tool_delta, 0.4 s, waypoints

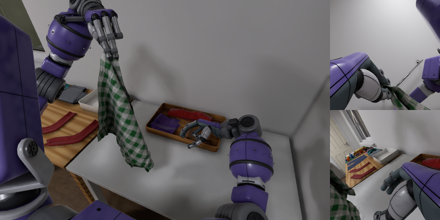R 69 495 451, -79 53 -30, -35 0 94, 45, tips 15 17 124, 24 77 126, 7 77 125, -10 41 66. L -135 146 416, 34 79 -51, -44 61 65, 0, tips 15 -39 125, 23 -49 125, 8 -49 126, -10 -43 56. Base. Camera 1468, -2 61 79, 100 3 0

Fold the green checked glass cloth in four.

R501501502499500500499t500499500i500500500m500499500r500500499 L500500500500499499500t503478492i498507496m497511494r500501501 B501500500
